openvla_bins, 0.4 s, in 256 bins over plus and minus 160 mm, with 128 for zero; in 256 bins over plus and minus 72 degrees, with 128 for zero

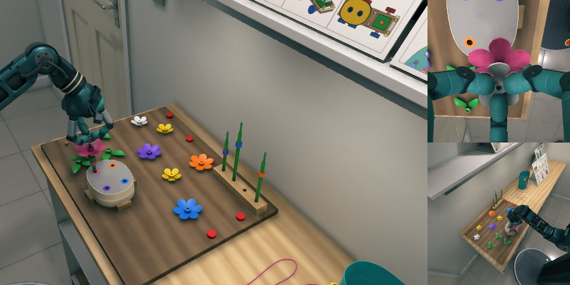R -324 -11 1041, -7 77 64, -99 3 -14, 12, tips 0 -13 136, 12 7 136, -13 7 137. Base. Camera 1634, 7 -79 -61

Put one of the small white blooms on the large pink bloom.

128 133 132 128 128 128 0 128 128 128 128 128 128 128 128 128 128 128 128
